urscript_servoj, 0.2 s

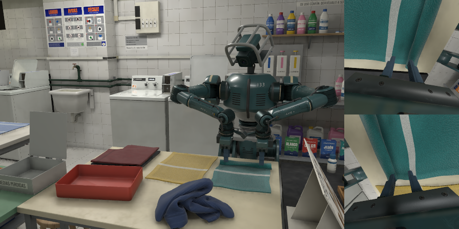R joints 95 22 -106 89 105 -80 -25, 440 -68 887, -19 0 -98, 98 -1 -19, 34. L joints 96 26 -109 93 105 -78 -26, 435 91 886, -18 0 -98, -98 -1 18, 34. Torso joints 372. Base. Camera 1801 116 1397, -93 -31 -22, -31 95 -2
servoj([1.6494, 0.3824, -1.8529, 1.5616, 1.8253, -1.3968, -0.4422]) # right
rq_move(175) # right
servoj([1.6813, 0.4461, -1.8988, 1.6231, 1.8322, -1.3664, -0.4504]) # left
rq_move(175) # left
set_torso([0.372])
set_base([0.000, 0.000, 0.0000])

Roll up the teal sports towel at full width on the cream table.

servoj([1.6993, 0.4281, -1.8805, 1.7559, 1.6884, -1.3145, -0.2759]) # right
rq_move(168) # right
servoj([1.7408, 0.4913, -1.9374, 1.8147, 1.6966, -1.2750, -0.2865]) # left
rq_move(166) # left
set_base([0.000, 0.000, 0.0001])
